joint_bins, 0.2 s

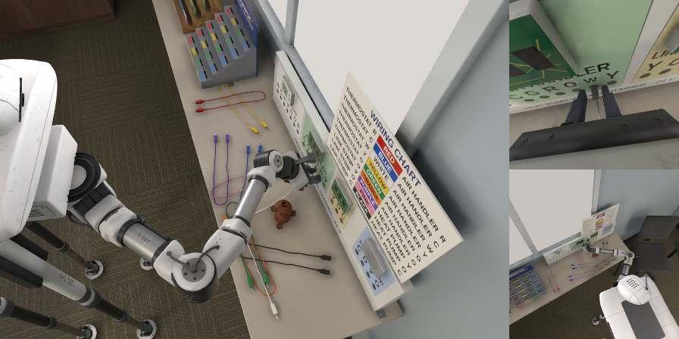R joints 48 94 -95 109 -129 58 64, 868 86 878, 71 14 -69, 19 -98 0, 28. Torso joints 566. Base. Camera 609 -462 1850, 6 52 -85, 99 -12 0

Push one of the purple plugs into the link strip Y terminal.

129 129 129 129 129 129 128 65 128 128 128 128
